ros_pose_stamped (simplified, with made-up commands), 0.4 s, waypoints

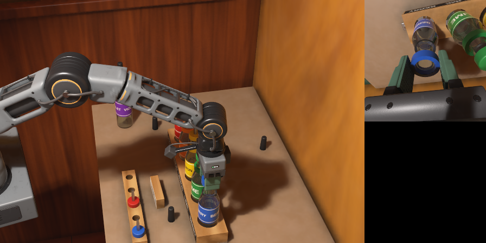R 611 -221 205, 0 0 -100, 18 98 0, 42. Base. Camera 185 -1098 1178, 29 72 -63, 93 -37 0
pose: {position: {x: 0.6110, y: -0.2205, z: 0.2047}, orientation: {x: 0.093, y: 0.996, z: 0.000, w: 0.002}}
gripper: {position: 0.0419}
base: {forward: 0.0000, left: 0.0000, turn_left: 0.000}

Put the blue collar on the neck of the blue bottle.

pose: {position: {x: 0.6116, y: -0.2206, z: 0.1733}, orientation: {x: 0.093, y: 0.996, z: 0.000, w: 0.003}}
gripper: {position: 0.0361}
